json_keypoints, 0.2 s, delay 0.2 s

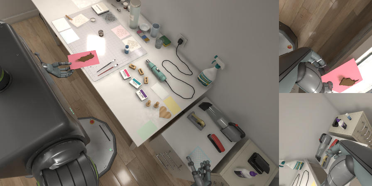R 491 -542 960, 64 75 -20, 63 -65 -43, 114, tips 18 -13 147, 25 124 148, 5 125 149, -15 125 145, -33 123 122. L 268 464 762, 96 -28 -1, 1 0 100, 32, tips 18 -30 147, 25 -80 149, 4 -81 149, -15 -81 145, -33 -83 130. Camera 172 -311 1752, 35 27 -90, 78 -61 12
{"right": {"points": [415.3, -631.3, 984.3, 449.5, -498.2, 988.9, 533.5, -585.4, 931.1], "thumb": [17.7, -12.6, 147.0], "index": [25.1, 124.1, 148.4], "middle": [4.7, 124.6, 149.1], "ring": [-14.9, 125.1, 144.7], "little": [-33.4, 122.9, 122.4]}, "left": {"points": [152.4, 496.9, 762.9, 268.0, 463.6, 787.9, 267.4, 463.5, 735.6], "thumb": [17.7, -30.5, 147.3], "index": [24.9, -80.5, 149.1], "middle": [4.4, -80.8, 148.7], "ring": [-14.9, -81.0, 144.8], "little": [-32.8, -83.4, 129.7]}}

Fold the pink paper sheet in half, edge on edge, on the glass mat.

{"right": {"points": [415.5, -630.8, 984.5, 449.7, -497.7, 989.0, 533.7, -585.0, 931.2]}, "left": {"points": [160.8, 525.4, 760.6, 275.7, 490.8, 786.8, 275.6, 490.7, 734.0], "thumb": [17.6, -30.4, 147.3], "middle": [4.4, -80.9, 148.6], "ring": [-14.8, -81.2, 145.1], "little": [-32.6, -83.2, 130.2]}}
